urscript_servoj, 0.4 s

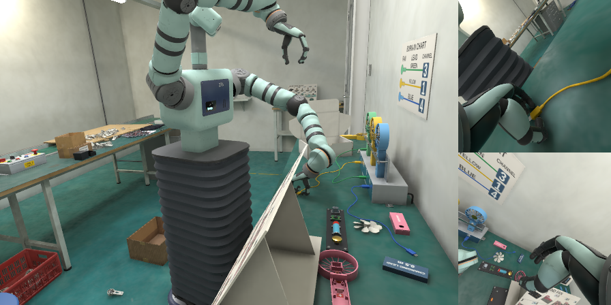R joints 137 53 -92 105 -112 99 -125, 430 -54 513, 0 0 -100, 99 -15 0, 35, tips 12 15 104, 18 63 106, 4 63 105. L joints 72 19 -100 56 -94 98 11, 390 88 -2, 0 0 -100, 100 -5 0, 13, tips 14 -22 91, 14 -57 91, 5 -37 62. Torso joints 321. Base. Camera 761 -918 485, -55 79 -27, 83 55 -7
servoj([2.3901, 0.9293, -1.6142, 1.8269, -1.9487, 1.7350, -2.1763]) # right
rq_move(143) # right
set_thumb([0.012, 0.015, 0.104]) # right
set_index([0.018, 0.063, 0.106]) # right
set_middle([0.004, 0.063, 0.105]) # right
servoj([1.2565, 0.3267, -1.7428, 0.9826, -1.6363, 1.7167, 0.1939]) # left
rq_move(215) # left
set_thumb([0.014, -0.022, 0.091]) # left
set_index([0.014, -0.057, 0.091]) # left
set_middle([0.005, -0.037, 0.062]) # left
set_torso([0.321])
set_base([0.000, 0.000, 0.0000])

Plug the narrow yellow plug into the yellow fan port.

servoj([2.3898, 0.9287, -1.6144, 1.8255, -1.9485, 1.7349, -2.1771]) # right
set_index([0.018, 0.062, 0.106]) # right
servoj([1.2545, 0.3245, -1.7435, 0.9779, -1.6371, 1.7151, 0.1915]) # left
rq_move(235) # left
set_thumb([0.015, -0.026, 0.091]) # left
set_index([0.015, -0.052, 0.091]) # left
set_base([0.000, 0.000, 0.0004])
